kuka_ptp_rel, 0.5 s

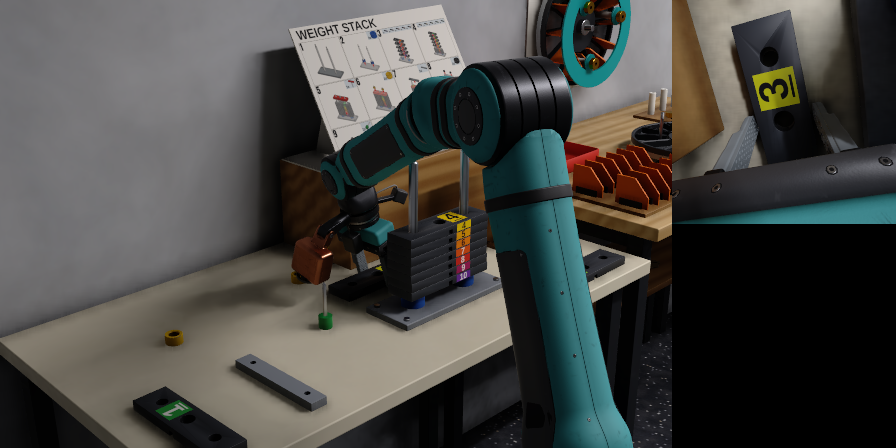R joints 16 18 100 -18 57 -101, 774 -261 15, 2 -27 -96, -100 -8 0, 63. Camera -451 761 719, 74 -57 -35, -61 -79 -3

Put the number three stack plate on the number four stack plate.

PTP_REL {A1 0.19, A2 -1.36, A3 -1.94, A4 0.96, A5 3.31, A6 -0.84}
GRIP(45.9)
